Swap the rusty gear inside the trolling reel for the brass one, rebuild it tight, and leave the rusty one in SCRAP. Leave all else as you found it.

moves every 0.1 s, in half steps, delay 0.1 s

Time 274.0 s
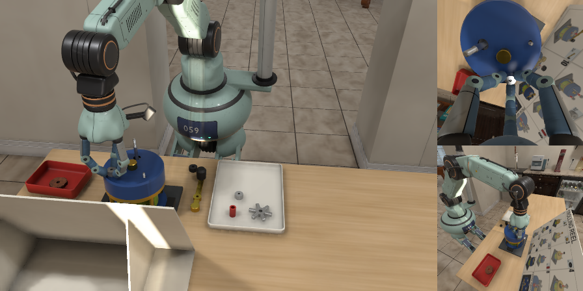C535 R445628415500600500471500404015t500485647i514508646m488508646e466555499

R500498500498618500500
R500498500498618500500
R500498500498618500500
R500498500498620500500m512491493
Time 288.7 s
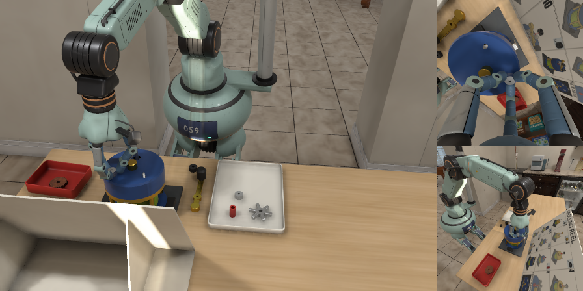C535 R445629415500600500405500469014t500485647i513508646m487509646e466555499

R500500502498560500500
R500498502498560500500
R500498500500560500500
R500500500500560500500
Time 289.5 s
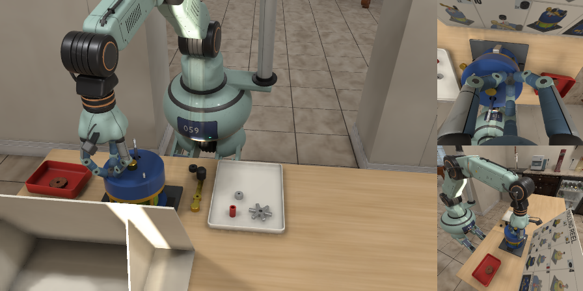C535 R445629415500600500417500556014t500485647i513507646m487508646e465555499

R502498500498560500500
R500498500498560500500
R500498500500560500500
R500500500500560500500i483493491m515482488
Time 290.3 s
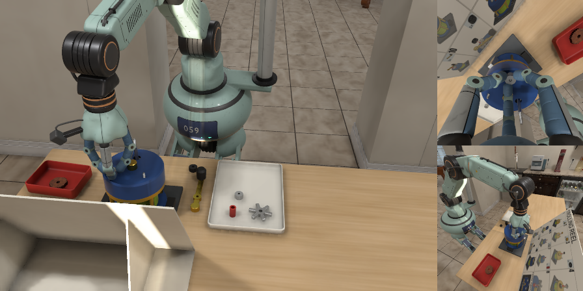C535 R445629415500600500482500598014t500485647i515506646m486504645e466555499

hold
Ri481491489m517492490
hold
Rt500513494i484492491m515493492
Rt500506498i493497497m506497497
Rt500499500i500501500m499500500
Rt500497500i502502500m497501500
Rt500496500i504502500m496502500
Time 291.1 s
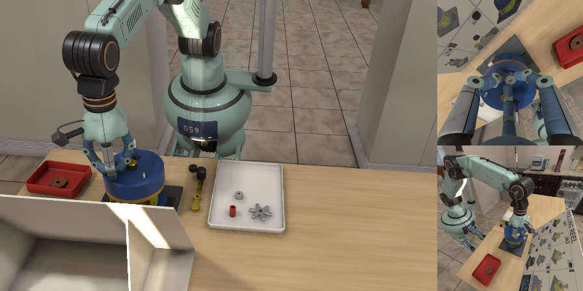C535 R445629415500600500474500597017t500484647i516508647m484504646e466555499

Rt500490499i508505499m492507500
Ri506505500m491509501
R500500500i504503500m491511501
R500498500t500498500m491510502
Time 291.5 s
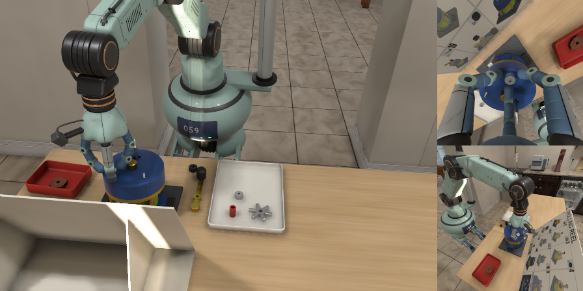C535 R445629415500600500474500597032t500475646i522512646m481509645e466555499

R502484502m491509502
R502464502m492506502
R502444500m496502501
R502430500500496500500m502496500
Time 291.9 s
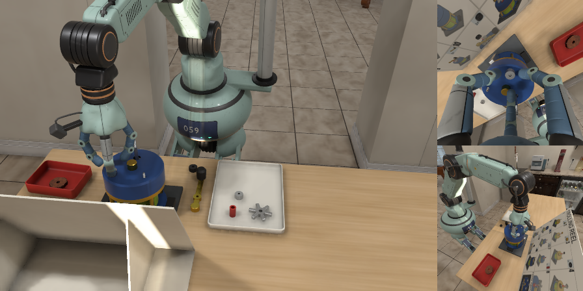C535 R445623415500600500474500597041t500474646i522513646m472519647e466554499

R517438504500464500500m505495500
R541458511502424500500m505495500
R574476520502398500500
R599492529500390500500
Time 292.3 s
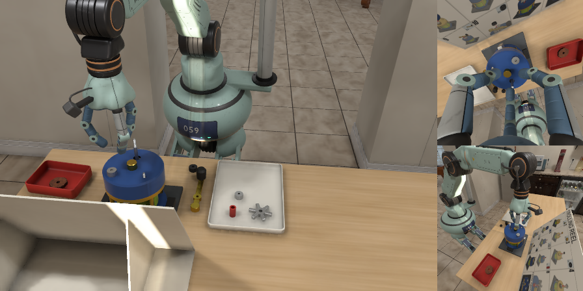C535 R452612417500600500440500580037t500473646i522513646m476514647e468552501

R614502533500384500500
R619510534502382500500
R616520531502386500500
R614528531502386500500
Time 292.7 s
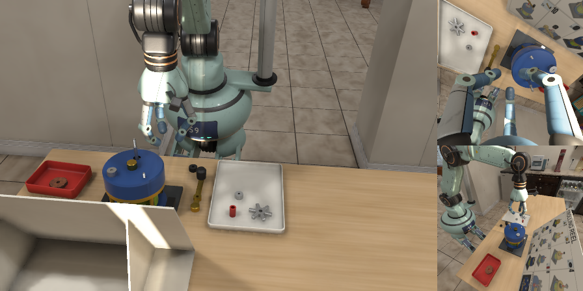C535 R477613424499600500400500505036t500473646i522513646m477513647e478542509

R612540532502384500500
R605552529502384498500
R592568526502386498500
R579580523502390500500
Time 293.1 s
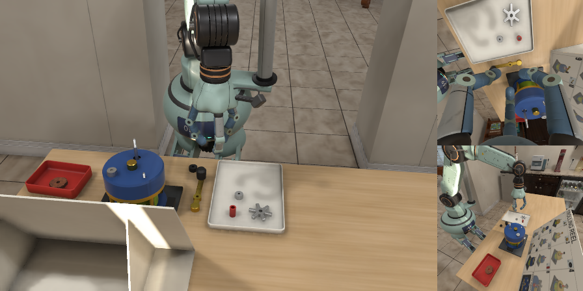C535 R500623430500600500433499426036t500473646i522513646m477513647e485539513

R559594517502392500500
R541602511502396500500
R522588505502400498500
R509562502502406498500
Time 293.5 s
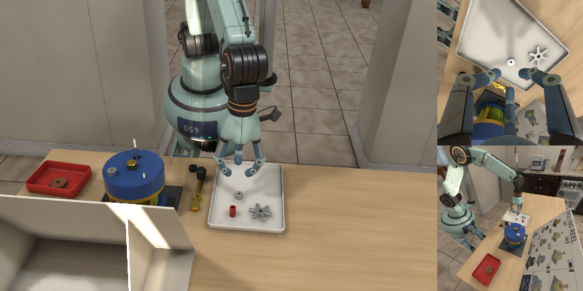C535 R512641433499600500498500400036t500473646i522513646m477513647e491542509

R502534502500436500500
R500512500500476500500
hold
hold
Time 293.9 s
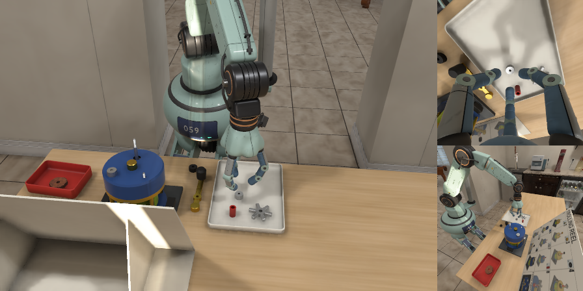C535 R513650434500600500544500410036t500473646i522513646m477513647e492545507

R498516500
R498534500
R498540498
R500536498
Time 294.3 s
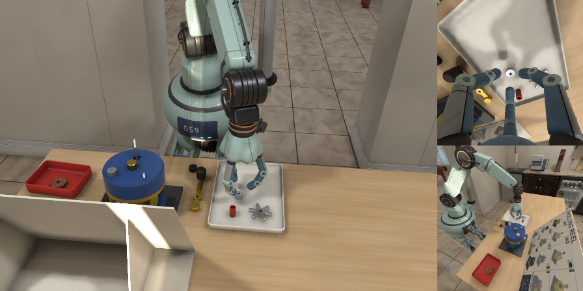C535 R513655434500600501543501410036t500473646i522513646m477513647e492546505

R500528500
R500518500
R500510502
hold
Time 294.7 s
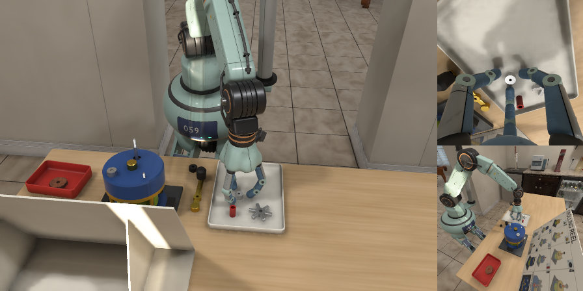C535 R512660433500600500543500410036t500473646i522513646m477513647e492549503

hold
hold
Rt500505500i496498500m505498500
hold
Rt500505500m505498500
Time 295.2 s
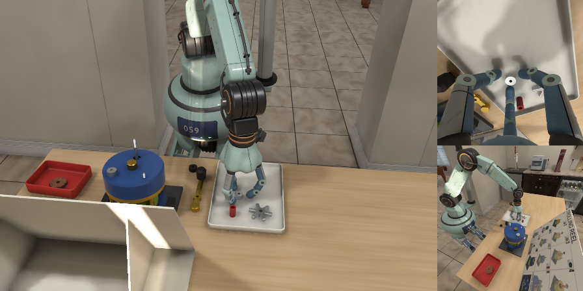C535 R513660434500600500543500410032t500476646i521512646m479512647e492549503

Rt500505500i496498500m505497500
Rt500505500i496498500m504497500
Rt500505500i496498500m505497500
Rt500505500i496498500m505497500
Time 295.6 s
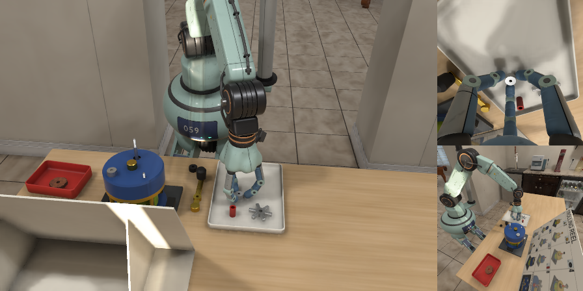C535 R513660434500600500543500410022t500481646i517510646m484509647e492549503

Rt500505500i496498500m505497500
Rt500502498i496498498m504497497
Rt500506496i491495495m509495494
Rt500510494i486492492m514492491
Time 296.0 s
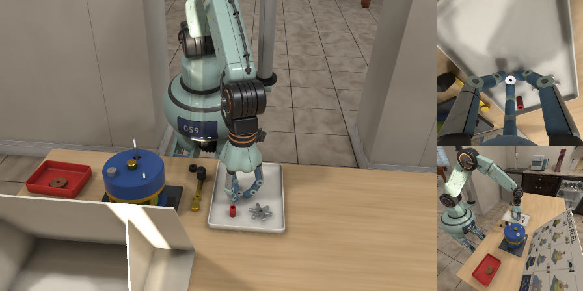C535 R513660434500600500543500410017t500484647i515509647m486508647e492549503

hold
R500482500m513493493
R500450498
R498418498500484500500
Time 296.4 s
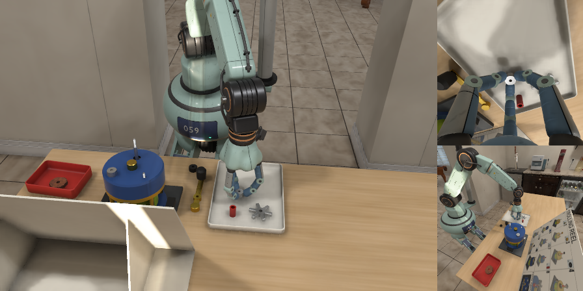C535 R513657434500600501543501410015t500485646i515508646m487507646e492548503

R493398497500458500500
R486388493500430500500
R475386489500408500500
R462394484502400500500
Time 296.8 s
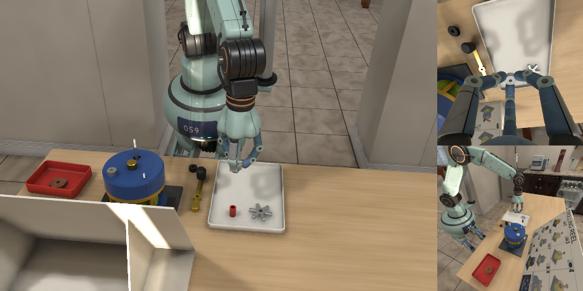C535 R510635433500600500575500433015t500485646i515508646m487507646e490542510

R448402479502400502500
R432416472500402502500
R416430466500402502500
R407450462502406502500
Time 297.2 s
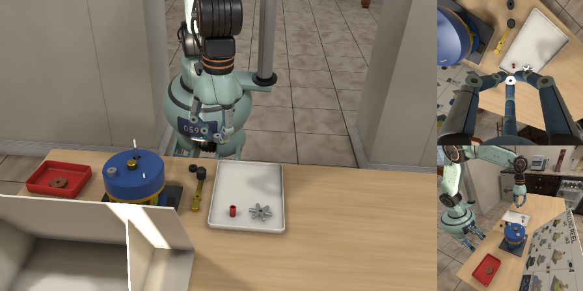C535 R497614428500600500600500503015t500485646i515508646m487507646e486539513

R398466458502406500500
R394480459500404500500
R396492458500406502500
R407504462500412502500i487491493
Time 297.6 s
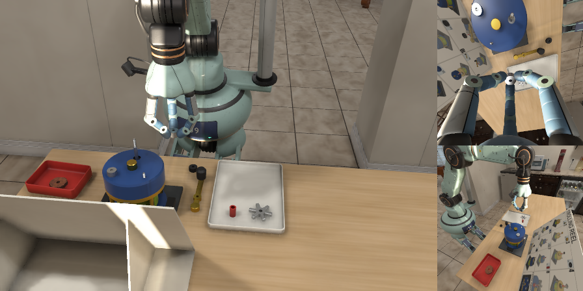C535 R475607419501600500574499568015t500485646i515508646m487507646e479544507

R430518471500426500500
R457538483500450500500
R482560494498478502500
R498568498498494502500
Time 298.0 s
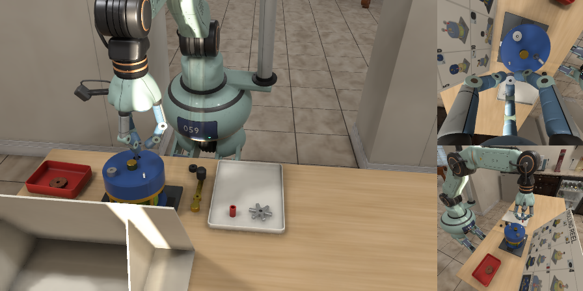C535 R462613413501600501535499594015t500485646i515508646m487507646e473553499

R502556502
R502538500
R500516500
hold
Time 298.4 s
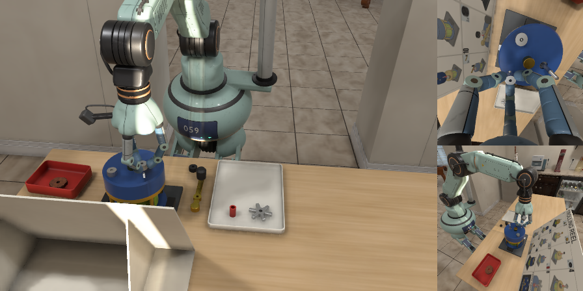C535 R462624413500600500534500594015t500485646i515508646m487507646e473553499

Ri487492492m512494494
hold
R502502500
R503506497
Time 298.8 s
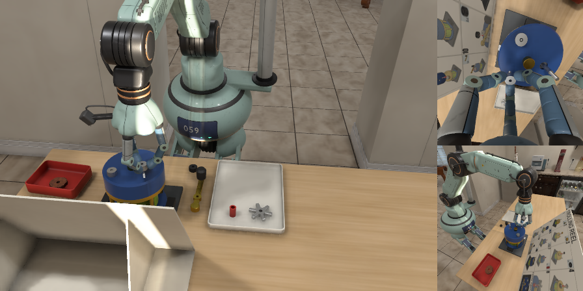C535 R462624414500600500535500594015t500485646i515508646m487507646e473553499

R503508497
R502510498
R500512500
R500512500
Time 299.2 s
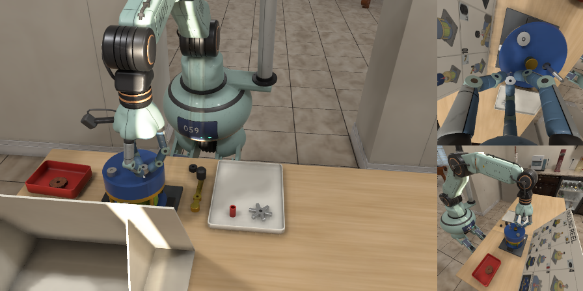C535 R462625413500600500535500594015t500485646i515508646m487507646e473553499

R500510500
R500500500
hold
Rm511493494
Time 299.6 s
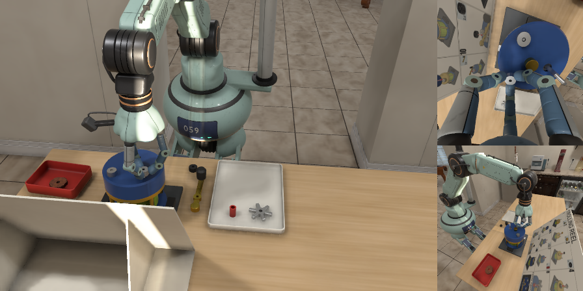C535 R462627413500600500535500594015t500485646i515508646m488508646e473553499

hold
hold
hold
hold
R502500498
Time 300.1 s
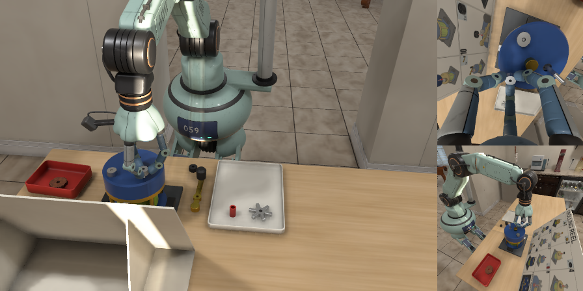C535 R462627413500600500535500594015t500485646i515508646m487507646e473553499

hold
R504500499
hold
R502500502
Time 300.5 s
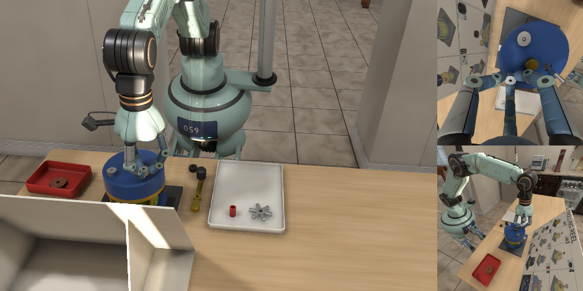C535 R463627413500600500535500594015t500485646i515508646m488507646e473553499

R500500502
R498500502
R498500500
R498500498
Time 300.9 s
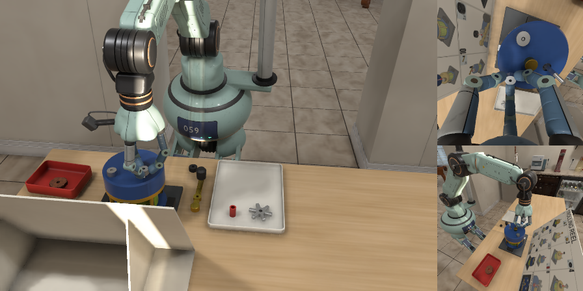C535 R462627413500600500535500594015t500484646i515508646m488507646e473553499

R497500497
R499500496
R501500496
R503500497
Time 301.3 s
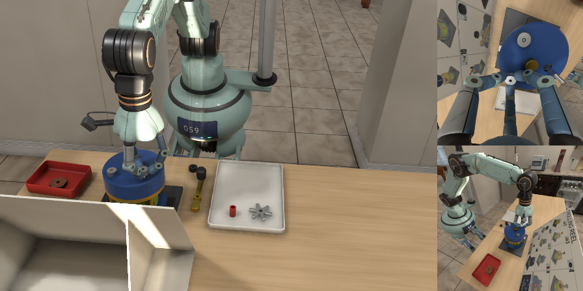C535 R462627413500600500535500594015t500485646i515508646m488507646e473554499

hold
R502500500
Rt501509496i486493493m510492494
R500500500
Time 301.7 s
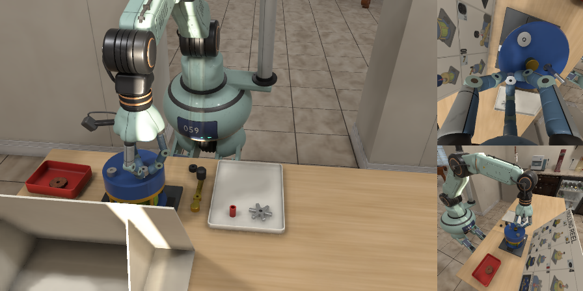C535 R462627413500600500535500594015t500485646i515508646m488508646e473554498

hold
hold
R500502500
R500506500
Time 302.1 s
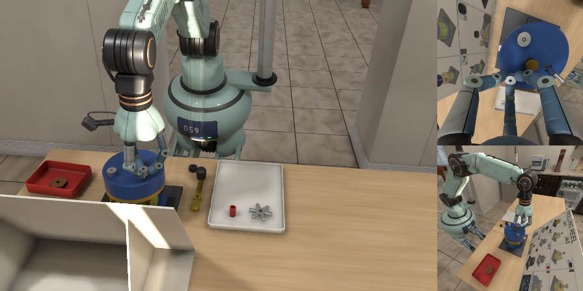C535 R462627413500600500535500594015t500485646i514509646m487507646e473553499

R500510500t501510496i487491493
R500510500
hold
hold
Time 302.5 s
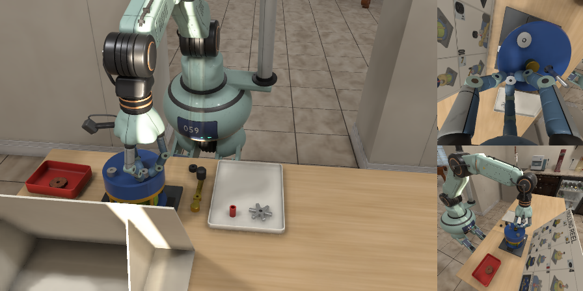C535 R462628413500600500535500594015t500485646i515509646m487507646e473554499

hold
R500502500500526500500
R498502502500556500500
R498500502500584500500
R498502500500604500500
